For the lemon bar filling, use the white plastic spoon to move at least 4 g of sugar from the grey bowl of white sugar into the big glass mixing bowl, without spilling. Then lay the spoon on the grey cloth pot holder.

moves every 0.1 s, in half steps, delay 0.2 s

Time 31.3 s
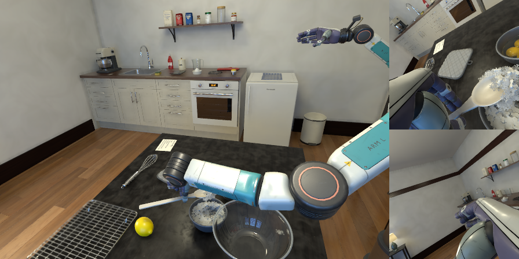C525 R635517520406532484473467591093t515490622i521603619m504605623r487605619l472601598e747560480 L484631392500600500521500402015t514470622i522440622m508440623r492471564l483469556e558576332

hold
hold
L501498498
hold
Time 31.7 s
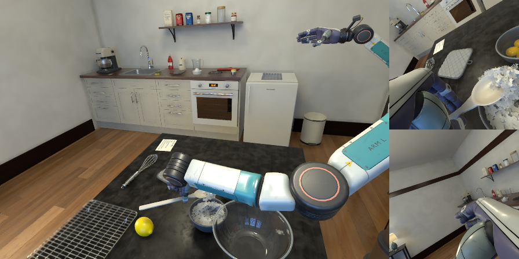C525 R634517520407532484473467591093t515490622i521603619m504605623r487605619l472601598e747560480 L484631392500600500521500402015t514470622i522440622m508440623r492471564l483469556e558576332

L507498486499498502500t506470486m498515492
L518500468499496504500
L528500457500494506500
L535498455501494504500
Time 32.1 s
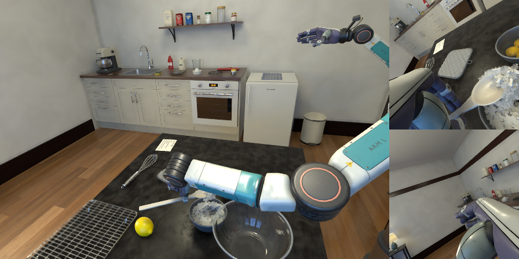C525 R634517520407532484473467591093t515490622i521603619m504605623r487605619l472601598e747560480 L485631390499600500522500403015t515471622i522440622m508440622r492471564l483469556e560577328

L542498453t503470487m497513494
L548498453499500502500
R500500500 L553498457494500504500
R499500502 L557494459487502508500
